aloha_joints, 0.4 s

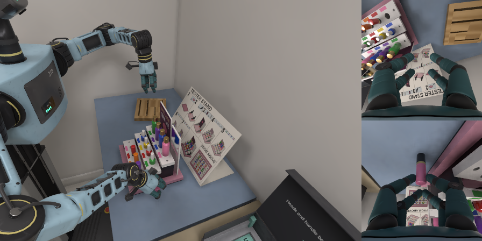R joints 79 58 -112 113 43 -34 -45, 493 -156 74, 47 34 -81, -58 82 0, 16, tips 18 -17 130, 19 15 130, -19 7 130, -19 -5 131. L joints 101 59 -87 115 94 -94 -39, 453 219 308, 15 -1 -99, 10 100 0, 30, tips 19 23 131, 19 -23 131, -19 -23 131, -19 22 131. Torso joints 812. Base. Camera 490 -622 767, 11 78 -61, 99 -9 7
[1.768, 1.037, -1.515, 2.014, 1.640, -1.636, -0.685, 0.27, 0.019, 0.023, 0.131, 0.019, -0.023, 0.131, -0.019, -0.023, 0.131, -0.019, 0.022, 0.131, 1.377, 1.006, -1.963, 1.975, 0.751, -0.590, -0.787, 0.14, 0.018, -0.017, 0.130, 0.019, 0.015, 0.130, -0.019, 0.007, 0.130, -0.019, -0.005, 0.131, 0.812, 0.000, 0.000, 0.000]

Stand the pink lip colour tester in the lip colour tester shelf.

[1.768, 1.038, -1.515, 2.015, 1.640, -1.637, -0.685, 0.27, 0.019, 0.024, 0.131, 0.019, -0.023, 0.131, -0.019, -0.022, 0.131, -0.019, 0.022, 0.130, 1.479, 1.063, -1.944, 2.071, 0.873, -0.672, -0.845, 0.00, 0.018, -0.001, 0.124, 0.019, -0.010, 0.119, -0.019, -0.015, 0.117, -0.019, 0.019, 0.115, 0.812, 0.000, 0.000, 0.000]
